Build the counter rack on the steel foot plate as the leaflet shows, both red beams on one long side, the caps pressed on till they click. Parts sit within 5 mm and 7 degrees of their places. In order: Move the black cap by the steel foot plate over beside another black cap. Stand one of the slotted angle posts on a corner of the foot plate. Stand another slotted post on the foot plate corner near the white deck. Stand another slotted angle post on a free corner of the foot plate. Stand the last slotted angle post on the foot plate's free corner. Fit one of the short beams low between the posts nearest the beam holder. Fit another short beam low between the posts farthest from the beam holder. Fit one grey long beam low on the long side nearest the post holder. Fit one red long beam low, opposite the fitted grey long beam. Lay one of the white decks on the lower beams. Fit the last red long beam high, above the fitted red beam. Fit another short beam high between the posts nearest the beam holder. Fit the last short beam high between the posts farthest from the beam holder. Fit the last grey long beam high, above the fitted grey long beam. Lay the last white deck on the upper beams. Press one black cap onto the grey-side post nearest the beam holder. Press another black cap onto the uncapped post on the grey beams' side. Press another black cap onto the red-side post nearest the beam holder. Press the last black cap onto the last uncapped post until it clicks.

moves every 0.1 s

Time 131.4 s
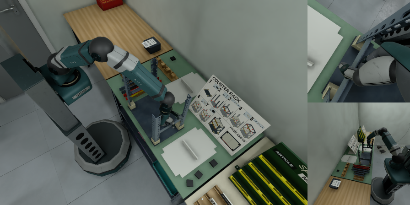C557 R523730364555580524426560469000t551548616i520549621m505540564e447619388

R498486502
R498480504500498500500t499500500i499500500
R496477507500495500500t498500501i501495499
R491478513500487500500t496498502
R486481521500479500500t496498503i501496500
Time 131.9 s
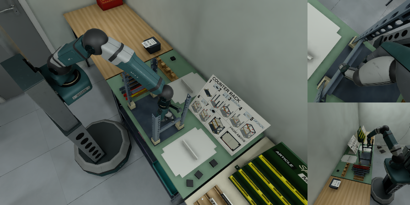C557 R520720369552580531431560459000t549548617i520549621m505540564e442611390

R480481530500471500500t497497503i501498500
R476480536500464500500t498498502
R474479540500461500500
R474480541500460501500
R475481542500460501500
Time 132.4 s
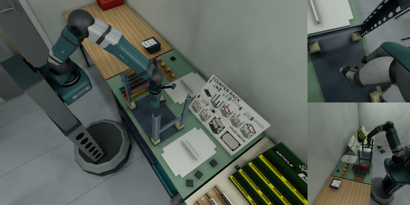C557 R506710389522580556471560426000t546545619i521548622m505540564e431598399

R476482542500460501500t499500500
R475482542500460500500
R475482542500460500500
R475482543500460501500
R476483544500460501500
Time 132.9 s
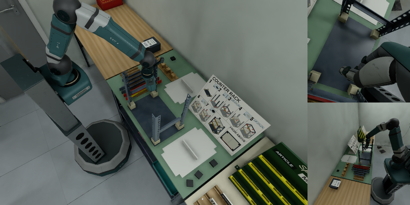C557 R490700412479580556528560425000t545545619i521548622m505540564e420589408

R475483544500459500500
R475483543500460500500
R475483542500460501500
R475484543500460501500
R475485542500460500500
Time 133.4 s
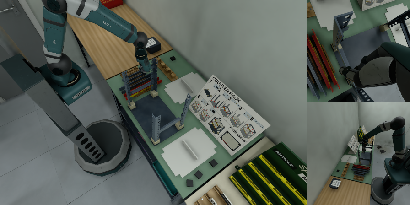C557 R475692433447580528571560463000t545545619i521548622m505540564e409583415

R474485542500460500500
R473485541500460501500
R473486539500460501500
R474488536500461500500
R473489534500461500500
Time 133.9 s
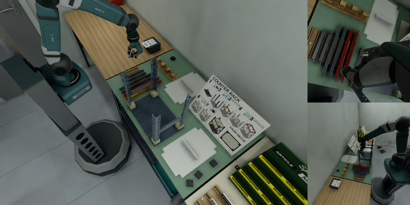C557 R460685451442580485578560520000t545545619i521548622m505540564e399580420

R473490534500460500500
R474490535500461500500
R473490536500461501500
R473490536500460501500
R473490536500460500500
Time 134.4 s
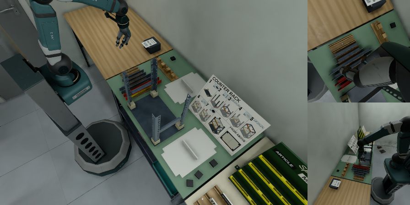C557 R446679468467580450544560566000t545545619i521548622m505540564e393579423

R473490536500461500500
R473490536500461500500
R473490536500460500500
R473490536500460500500
R473490536500461500500
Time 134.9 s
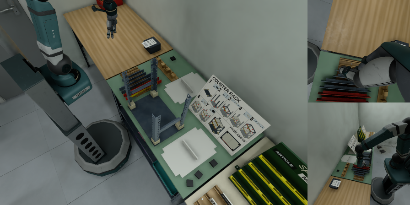C557 R433674486509580441489560579000t545545619i521548622m505540564e389579427

R473490536500461500500
R473490535500460500500
R473490534500460500500
R474490533500461500500
R474489533500460500500
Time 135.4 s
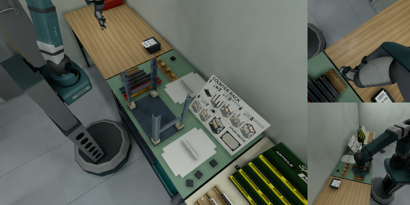C557 R420669504546580461439560552000t545545619i521548622m505540564e386580433

R475489532500460500500
R475489531500460500500
R475489531500460500500
R476489531500460500500
R476489531500460500500
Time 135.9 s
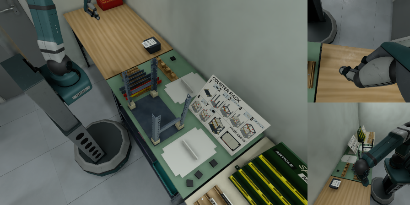C557 R407663522560580502420560498000t545545619i521548622m505540564e383582440

R477489531500461500500
R477489530500461500500
R480489528500463500500
R483490525500468500500
R488493518500477500500
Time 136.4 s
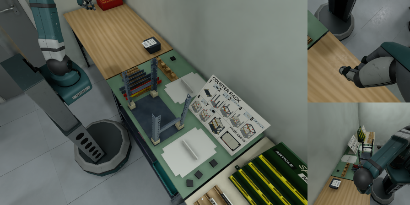C557 R396657538547580537438560450000t545545619i521548622m505540564e380585447

R492496511501486500500
R497498505501493500500
hold
hold
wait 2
Rt498509496
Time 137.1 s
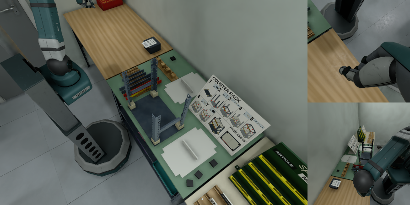C557 R394657540543580542442560445000t545545619i521548622m505540564e380585448

Rt499509496
hold
hold
hold
hold
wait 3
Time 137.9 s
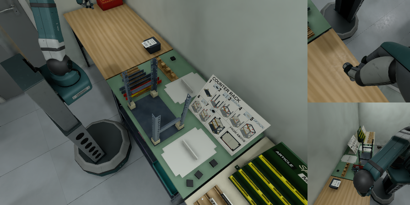C557 R394657540543580542442560445000t544554615i521548622m505540564e380585448

B499500502
B498500509
B495500519
B493500529
R498500499 B490500538
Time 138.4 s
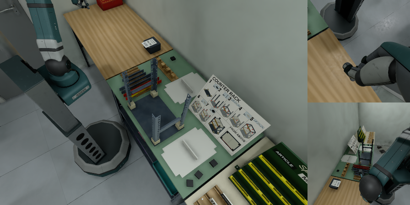C557 R384657539541580544446560441000t544554615i521548622m505540564e376585448

B488499547
R499500500 B485499556
B484499563
B482499568
B481499574
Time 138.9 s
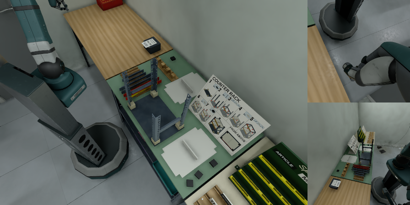C557 R348657533530580552460560431000t544554615i521548622m505540564e362585442

R500500499 B480499578
B479498582
B478498584
R499499499 B478498582
B478498581
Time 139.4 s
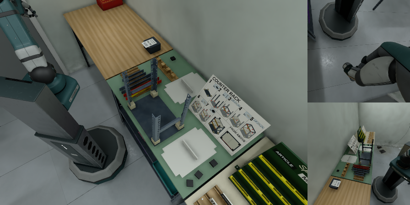C557 R303657511513580559482560422000t544554615i521548622m505540564e344585429

B479498580
R501500500 B480498578
B481498573
B483499567
B484499560
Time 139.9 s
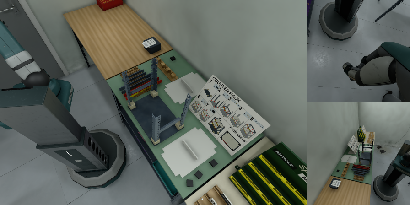C557 R270657482497580560504560420000t544554615i521548622m505540564e331585413

B486499554
R501500501 B488499546
B491499538
B493499528
R501500502 B495499518
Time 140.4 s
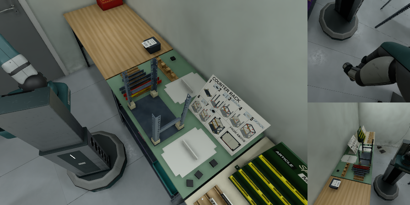C557 R256657463488580559515560422000t544554615i521548622m505540564e326585403

R501500502
B495499496
B486500482
R501500499 B473500467
R503498497 B462501452
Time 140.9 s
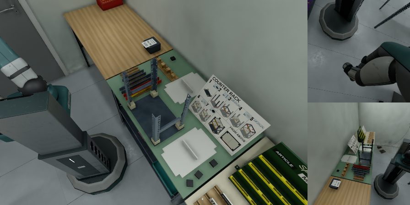C557 R263657461491580559512560421000t544554615i521548622m505540564e328585398

B453502439
B446503429
B440504423
R500500499 B436505420
B435505418
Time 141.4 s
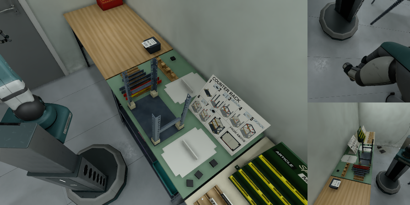C557 R296657452507580560491560421000t544554615i521548622m505540564e342585376

B436505421
R500500501 B440505425
B445505432
B453504443
R499501501 B462503456
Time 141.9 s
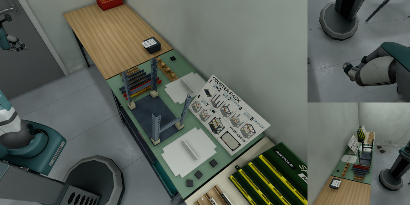C557 R324656437521580557472560425000t544554615i521548622m505540564e349585350

B473502470
R499501502 B485502484
R499500501 B496501494
R499500501 B506501491
B515501479
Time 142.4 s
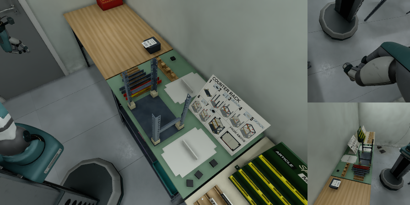C557 R329656434524580555468560427000t544554615i521548622m505540564e350585344

R502501502 B523501463
B530500450
B536499438
R502500501 B541498430
B545498423
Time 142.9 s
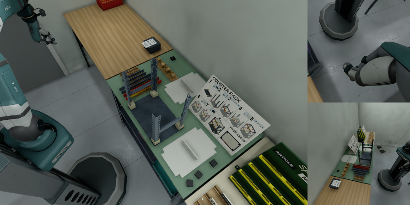C557 R363657454534580550455560434000t544554615i521548622m505540564e365585359

R502500500 B549497418
B551496415
B553496413
B552496416
B551496419
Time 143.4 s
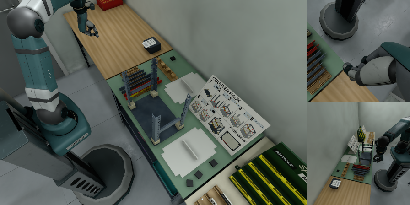C557 R421657469547580538438560450000t544554615i521548622m505540564e395585378

B547496423
B542496431
B537497441
B531498454
B523498465
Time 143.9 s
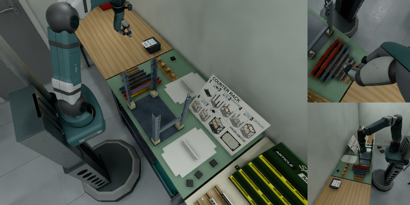C557 R466657469554580527428560465000t544554615i521548622m505540564e422585386

R498499500 B515498476
B507499490
R497499500
hold
hold
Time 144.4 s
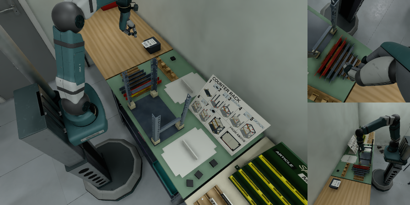C557 R471657469555580525427560467000t544554615i521548622m505540564e427585387

hold
R501507500 B500500500
R500515500
R499529500
R500542499
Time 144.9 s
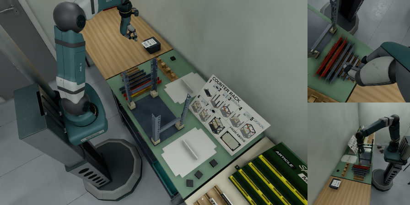C557 R471666469555580525427560467000t544554615i521548622m505540564e428586388

R500554499
R500562499
R500566499
R500566499
R500565499
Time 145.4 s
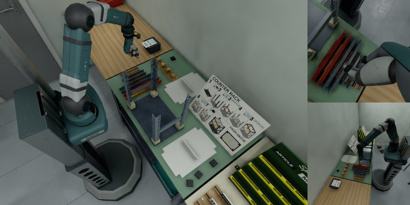C557 R471699468555580525427560467000t544554615i521548622m505540564e432592398

R499564500
R499565500
R500565499
R500565499
R500564499
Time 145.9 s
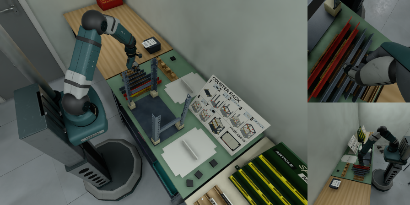C557 R471733468555580525427560467000t544554615i521548622m505540564e438606413

R499558499
R500549500
R500534500
R500521499
R500509500
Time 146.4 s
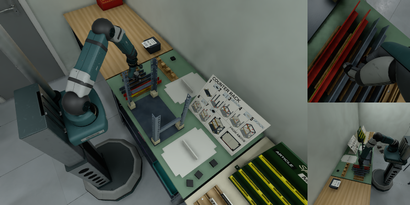C557 R471753468555580525427560467000t544554615i521548622m505540564e442620422

hold
hold
hold
R499503499
R499507500
R499512501
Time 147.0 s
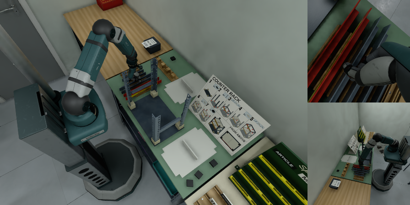C557 R471755468555580525427560467000t544554615i521548622m505540564e442622423

R499516501
R499517501
R500515500
R500511499
R501507498
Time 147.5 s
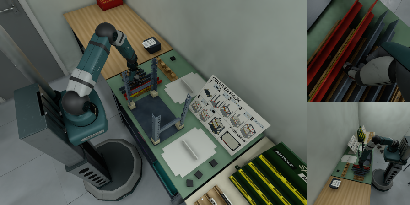C557 R470763468555580525427560467000t544554615i521548622m505540563e443628426

hold
Rm500501501
Rm500502502
hold
Rt489500502m500502503
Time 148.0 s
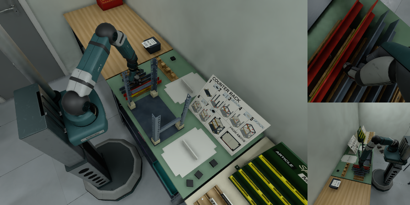C557 R471763468555580525427560467000t544554615i521548622m505541563e443628426

R500502499t484501502m500502503
Rt484501502m500501504
Rt481502500
Rt481503498i499499499
Rm500500501
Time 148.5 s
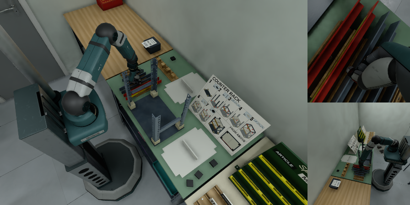C557 R471763468555580525427560467000t534553617i520547621m505541566e444628426

Rm500500499
R499501502500500500500t483505498m500499496
Rm500499494
hold
hold
